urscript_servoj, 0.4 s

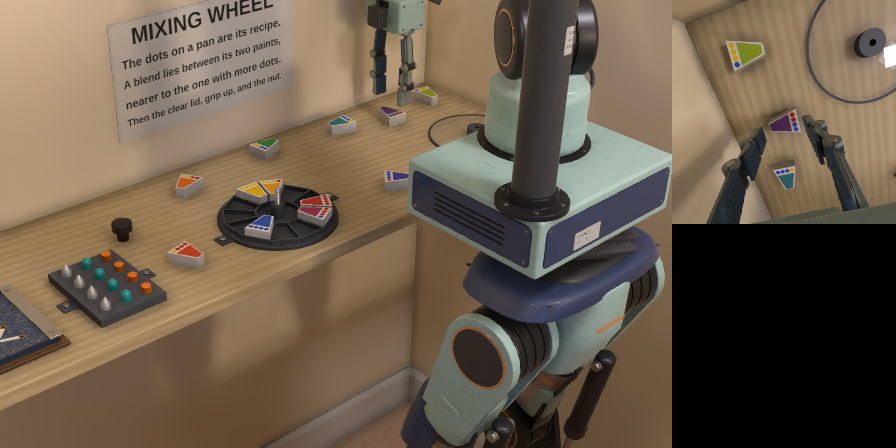R joints 31 52 9 83 -10 45 74, 551 -244 66, 0 0 -100, -100 5 0, 56. Torso joints 421. Base. Camera -773 1053 861, 65 -57 -51, -66 -75 1
servoj([0.5447, 0.9139, 0.1593, 1.4553, -0.1737, 0.7852, 1.2940])
rq_move(151)
set_torso([0.421])
set_base([0.000, 0.000, 0.0000])

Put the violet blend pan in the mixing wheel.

servoj([0.5405, 0.9137, 0.1559, 1.4600, -0.1763, 0.7720, 1.2980])
set_base([0.000, 0.000, -0.0001])
